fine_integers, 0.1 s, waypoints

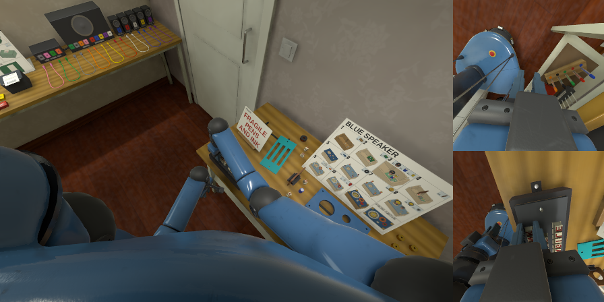R 504 114 828, 0 -1 -100, 77 -64 0, 20. L 356 167 697, 0 0 -100, 93 -36 0, 20. Base. Camera 97 12 1586, 50 9 -86, 17 -98 0
50439,11445,82845,28368,13357,-36,2021,35590,16676,69738,25862,17831,64,2017,0,0,0

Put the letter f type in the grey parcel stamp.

50369,11018,84389,28340,13341,-43,2021,35594,16674,69778,26001,17669,25,2017,6,49,0
